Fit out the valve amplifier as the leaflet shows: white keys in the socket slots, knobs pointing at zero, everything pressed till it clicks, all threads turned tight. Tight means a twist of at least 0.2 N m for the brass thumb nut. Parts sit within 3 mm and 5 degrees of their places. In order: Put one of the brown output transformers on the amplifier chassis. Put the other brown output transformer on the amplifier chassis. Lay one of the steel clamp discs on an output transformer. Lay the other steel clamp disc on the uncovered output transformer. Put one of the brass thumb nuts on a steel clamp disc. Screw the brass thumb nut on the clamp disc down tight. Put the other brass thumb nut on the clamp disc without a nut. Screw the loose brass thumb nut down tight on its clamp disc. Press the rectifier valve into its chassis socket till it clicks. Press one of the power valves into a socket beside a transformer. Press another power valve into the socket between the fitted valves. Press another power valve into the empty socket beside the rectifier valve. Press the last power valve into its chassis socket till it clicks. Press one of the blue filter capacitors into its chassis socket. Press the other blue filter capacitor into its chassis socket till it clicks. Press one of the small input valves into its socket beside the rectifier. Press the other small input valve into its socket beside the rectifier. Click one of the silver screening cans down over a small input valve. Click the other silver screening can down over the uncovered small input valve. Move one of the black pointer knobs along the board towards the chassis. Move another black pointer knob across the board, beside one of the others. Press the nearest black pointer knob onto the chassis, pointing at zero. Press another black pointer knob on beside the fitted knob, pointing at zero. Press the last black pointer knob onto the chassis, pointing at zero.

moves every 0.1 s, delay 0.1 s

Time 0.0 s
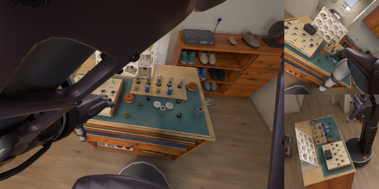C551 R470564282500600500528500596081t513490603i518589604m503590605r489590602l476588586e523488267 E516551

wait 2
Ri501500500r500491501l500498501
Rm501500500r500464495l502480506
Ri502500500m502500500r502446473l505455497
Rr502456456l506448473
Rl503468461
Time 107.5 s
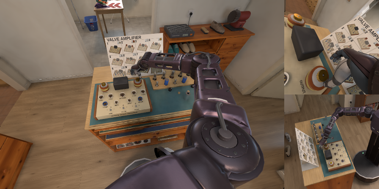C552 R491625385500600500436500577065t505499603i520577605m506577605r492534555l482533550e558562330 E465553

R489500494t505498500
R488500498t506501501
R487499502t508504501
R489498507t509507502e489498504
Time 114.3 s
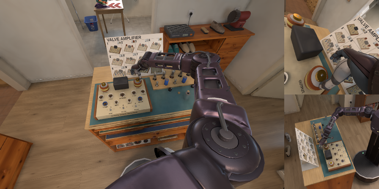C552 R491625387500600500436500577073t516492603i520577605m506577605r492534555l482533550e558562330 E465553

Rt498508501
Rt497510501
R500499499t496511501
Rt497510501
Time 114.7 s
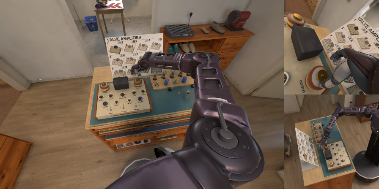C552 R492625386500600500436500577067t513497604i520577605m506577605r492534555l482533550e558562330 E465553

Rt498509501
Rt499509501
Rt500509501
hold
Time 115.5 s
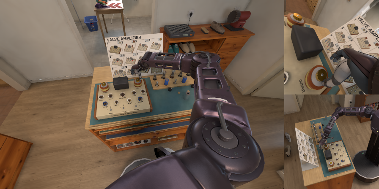C552 R492625386500600500436500577062t510502604i520577605m506577605r492534555l482533550e558562330 E465553

Rt505507501
hold
R497499498t506507501
R495499494
R492499491t506506501
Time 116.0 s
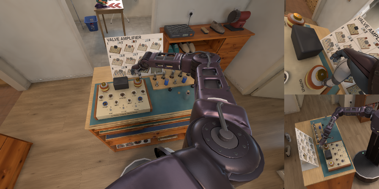C552 R492625386500600500436500577061t509503604i520577605m506577605r492534555l482533550e558562330 E465553

R489499491t508505501
R485499493t510505501
R483499497t512507501
R484499501t512510501
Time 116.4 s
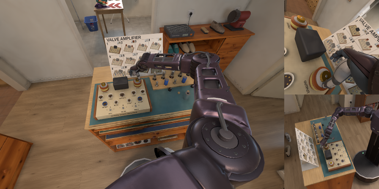C552 R488625384500600500436500577068t512496604i520577605m506577605r492534555l482533550e556562331 E465553

Rt508514501
R496500503t502511500
Rt497502500
Rt494495500
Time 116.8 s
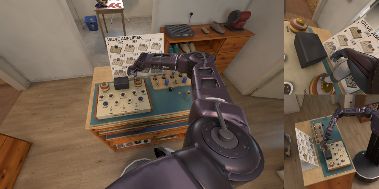C552 R486625384500600500436500577055t520509605i520577605m506577605r492534555l482533550e555562331 E465553

Rt493493500
Rt492492499
R501499500t492492499
R500499504t492492499
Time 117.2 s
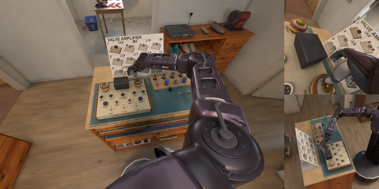C552 R486625385500600500436500577058t517506605i520577605m506577605r492534555l482533550e555562331 E465553

R500499508t491492498
R503499510t490493498
R507499511t488496498
R511498510t485499499
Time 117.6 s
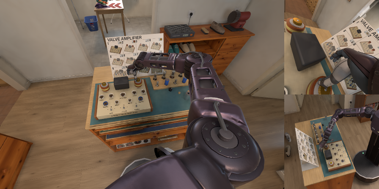C552 R486625388499600499437500577066t522498604i520577605m506577605r492534555l482533550e553563332 E465553

R513498507t484500500
R512498505t478500499
Rt475499499
Rt473499499
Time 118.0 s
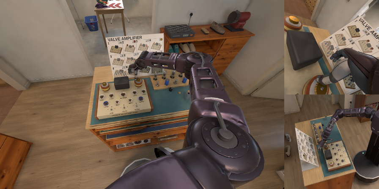C552 R487625389499600500437499578063t527502604i520577605m506577605r492534555l482533550e554563332 E465553

Rt471498498
Rt469498498
Rt469497497
Rt480492495
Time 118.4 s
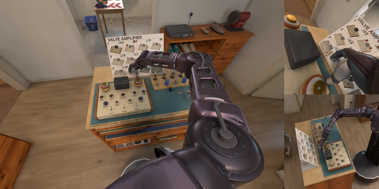C552 R489625390500600500437500578062t500502603i520577605m506577605r492534555l482533550e554563331 E465553

R494498495t507499501
R483497491t515500503i500497500m500499500
R482492490t516512503i500487500m500488500
R488485490500499500500i500487500
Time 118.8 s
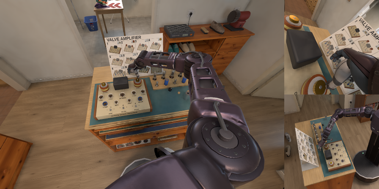C552 R485624388500600500436500577057t500504603i520573605m506574605r492534555l482533550e552562331 E465553

R496485488500495500500t513509501i500489500m500488500
R507489489501490500500t504508500m500495500e514492497
R513496490500486500500t501503500m500497500e515495496
R515499491500485500500t501503500e517497494
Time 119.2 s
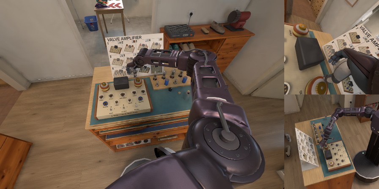C552 R486620384500600500427500568035t512515604i520562605m506563605r492534555l482533550e557560331 E465553

R514499491500484500500i499498500m500498500e514499495
R514499490500484500500t501509499i499495500m500494499r500500499l500500498e514499495
R513499490499485500500t500503500i500499500m500498500r500500501l501500500
R512501490499486500500t499500500i500502500m500501500
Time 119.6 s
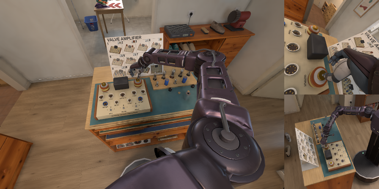C552 R492620381500600500414500551026t513520604i520558605m506559605r492534555l482533549e562559329 E465553

R509507493500490500500r500500501l500500501
R505514496500494500500
R502513498t500499500
R500507499
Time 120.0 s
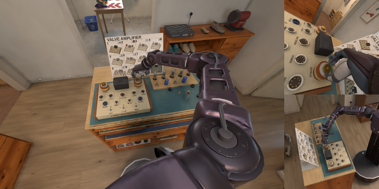C552 R495624379500600500409500542032t512517604i520562605m506561605r492534556l482533550e563561328 E465553

hold
Rt500501500i500499500m500499500
Rt500510500i500489500m500490500
Rt501505500i500498500m500498500r500500499
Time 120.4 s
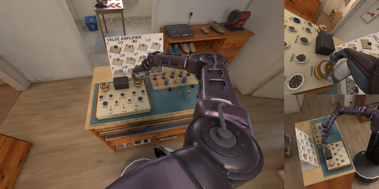C552 R495624379500600500409500542027t512520604i520559605m506559605r492534556l482533550e563562328 E465553

Rt500504500i500496500m500496500r499500500
Rt500503499i500496499m500498499
Rt501511497i499492498m499493498r500500498l500500498
Rt502518494i499489497m499490496
Rt502520493i498488496m499490496l501500498
Rt502519494r500500498l501501498
Rt501512497i499491498m500494498r500500498
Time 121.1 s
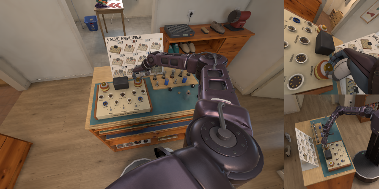C552 R495625379500600500409500542019t512524604i520556605m505554605r492534553l482534547e563562328 E465553

Rr500500498l500500498
Rt502513496r500500498l500500498
R500499498500501500500r500500498
R499499498500505500500
R499499498500510500500r500500498l500500498
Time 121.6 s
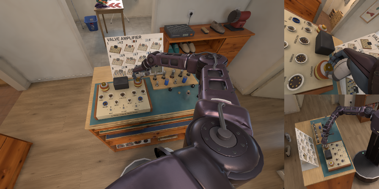C552 R495624379500600500410500544020t512523604i520556605m505555605r492534550l482534545e563561328 E465553

R500499498500514500500
R500499498500517500500
R500499498501518500500i498492498r500501499l500501499
R500499498501519500500
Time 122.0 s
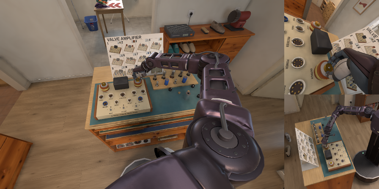C552 R495624379500600500422500563019t509524604i521556605m505555605r492534548l482534544e565560327 E465553

R499499498500519500500t506513497r500501499
R499499499500519500500t507515496i498491498m500493498r500501499
R499499499500519500500t507517495i498490497m500492497
R499499499500519500500t508519494i498489497m500491497
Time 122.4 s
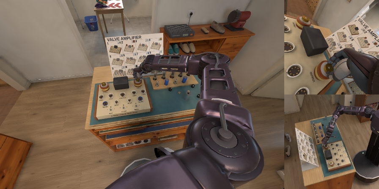C552 R494624379500600500441500581019t509524604i520555606m505554605r492535547l482535543e564561327 E465553

R499499499500519500500r499501499e495500502
R499499499500519500500
R499499499500519500500t510520493
R500499499500518500500
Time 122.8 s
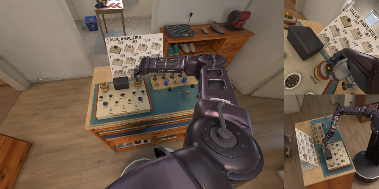C552 R494625379500600500464500593018t508524604i521554605m505554605r491536547l482535543e562562328 E465553

R500499499500516500500
R499499499500512500500
Rt512520493i497489496
hold
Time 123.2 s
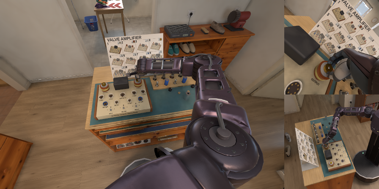C552 R495625379499600500480500598018t507524604i521555605m505554605r491536547l482535543e560563329 E465553

R499499499500501499500
Rt514520493
hold
Rt513520494m499492497
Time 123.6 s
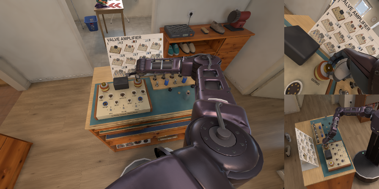C552 R495625379500600500480500598018t508524604i521555605m505554605r491536547l482535543e559563329 E465553

Rt507509498i499495499m500496499
Rt499500500i500501500m500501500
Rt500498500i500502500m500503500
Rt500496500i500504500m500504500
Rt503494500i500506500m500507500r500499502l500500501
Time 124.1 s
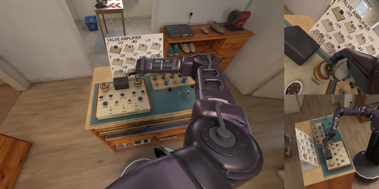C552 R494625379500600500481500598022t506522604i521557605m505556605r491536547l482535543e559563329 E465553

Rt505494500i499505500m500505500r500499503l501498503
Rt504497500r501497504l501498504
Rr500499505l500499502
R500500499500493500500t502501501l500500501
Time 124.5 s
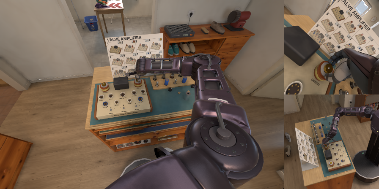C552 R494625379500600500481500598033t511516604i520562605m505561605r492534550l482533546e559563329 E465553

R500500499500483500500r500501503l500500501
R500499499500474500500r500500502
R500499498500470500500r500500502l500500501
R500499498500470500500l500500501
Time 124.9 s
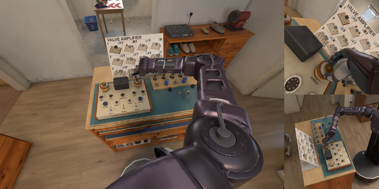C552 R494625379500600500456500590032t513517605i520562605m505561605r492534554l482533547e563562328 E465553

R500499499500471501500l500500501e505492499
R500499499500473500500l501500501
R500499500500474500500t500502500i500498500m500499500l501500502
R499500499500480500500t500506500i500489500m500490500
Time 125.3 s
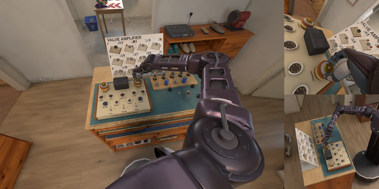C552 R495625379500600500424501565032t513517605i520562605m505561605r492534555l482533549e564560328 E465553

R499499499
Rt500506500i500494500m500495500
Rt500506499i499496499m500498499
Rt501515495i499493497m500495497r500500498l500500498
